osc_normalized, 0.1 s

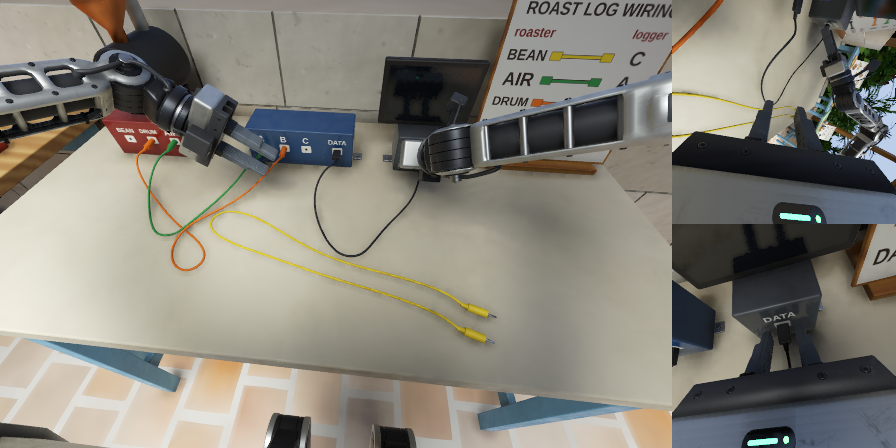R 614 -125 53, 76 -1 -64, -1 -100 0, 32. L 483 162 129, 0 -82 -57, -1 -57 82, 30. Base. Head 5 50. Camera 117 7 415, 64 6 -77, 10 -100 0

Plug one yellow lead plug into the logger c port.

[-0.022, 0.002, 0.026, 0.000, 0.000, 0.000, 0.42, -0.012, -0.030, -0.003, 0.015, -0.013, -0.028, 0.45, 0.000, 0.000, 0.000, 0.000, 0.000]
